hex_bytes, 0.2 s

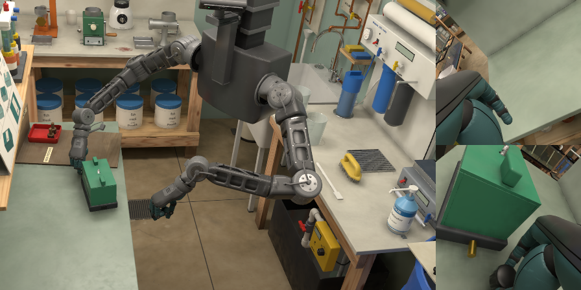R -421 1306 1726, -1 100 1, -4 1 -100, 15, tips 15 25 124, 15 66 125, 7 44 68, -10 40 60. L -54 1153 1305, 0 100 0, 93 1 36, 16, tips 15 -25 124, 16 -68 125, 6 -43 74, -10 -40 66. Base. Camera 1342, 6 54 84, 99 -12 0

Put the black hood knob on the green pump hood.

7F880561380280A802FED8008008008008008008008007ED8008087F4800800800800800800D62800800800800800800800800800800800800800800800
